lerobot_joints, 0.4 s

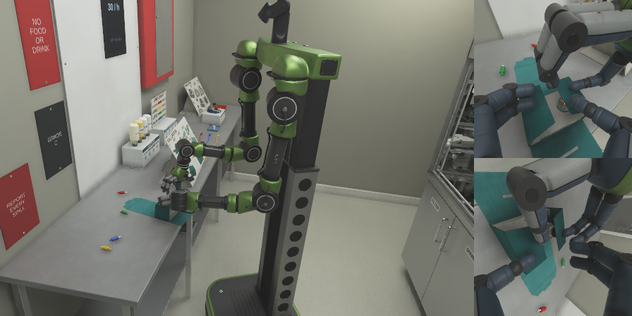R joints -7 -15 119 0 -98 -37, 450 -121 943, 54 46 -70, 48 52 71, 44, tips 0 -31 129, 12 31 130, -12 30 130. L joints -19 -2 90 67 -87 16, 451 -103 937, 41 -78 -48, -89 -45 -3, 45, tips 0 32 129, 12 -31 131, -12 -31 131. Torso joints 735. Base. Camera 578 1271 1780, -28 -87 -41, -96 28 7
{"right_j1.pos": -7.0, "right_j2.pos": -14.6, "right_j3.pos": 118.5, "right_j4.pos": 0.1, "right_j5.pos": -97.6, "right_j6.pos": -37.2, "right_grip.pos": 35, "right_thumb_x.pos": 0.0, "right_thumb_y.pos": -30.9, "right_thumb_z.pos": 129.0, "right_index_x.pos": 11.5, "right_index_y.pos": 30.5, "right_index_z.pos": 130.2, "right_middle_x.pos": -11.5, "right_middle_y.pos": 30.2, "right_middle_z.pos": 130.2, "left_j1.pos": -19.0, "left_j2.pos": -2.3, "left_j3.pos": 89.6, "left_j4.pos": 67.1, "left_j5.pos": -86.8, "left_j6.pos": 16.2, "left_grip.pos": 36, "left_thumb_x.pos": 0.0, "left_thumb_y.pos": 31.6, "left_thumb_z.pos": 129.4, "left_index_x.pos": 11.5, "left_index_y.pos": -30.8, "left_index_z.pos": 131.0, "left_middle_x.pos": -11.5, "left_middle_y.pos": -31.0, "left_middle_z.pos": 130.7, "t1.pos": 735.2, "forward.pos": 0.0, "left.pos": 0.0, "turn_left.pos": 0.0}

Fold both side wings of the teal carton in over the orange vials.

{"right_j1.pos": -8.0, "right_j2.pos": -13.7, "right_j3.pos": 117.3, "right_j4.pos": -1.2, "right_j5.pos": -98.5, "right_j6.pos": -36.6, "right_grip.pos": 36, "right_thumb_x.pos": 0.0, "right_thumb_y.pos": -31.3, "right_thumb_z.pos": 129.4, "right_index_x.pos": 11.5, "right_index_y.pos": 30.9, "right_index_z.pos": 130.1, "right_middle_x.pos": -11.5, "right_middle_y.pos": 30.6, "right_middle_z.pos": 130.2, "left_j1.pos": -25.5, "left_j2.pos": -11.7, "left_j3.pos": 96.5, "left_j4.pos": 64.7, "left_j5.pos": -62.4, "left_j6.pos": 17.6, "left_grip.pos": 36, "left_thumb_x.pos": 0.0, "left_thumb_y.pos": 31.6, "left_thumb_z.pos": 129.3, "left_index_x.pos": 11.5, "left_index_y.pos": -30.7, "left_index_z.pos": 131.0, "left_middle_x.pos": -11.5, "left_middle_y.pos": -30.4, "left_middle_z.pos": 130.0, "t1.pos": 735.1, "forward.pos": 0.1, "left.pos": 0.0, "turn_left.pos": 0.0}
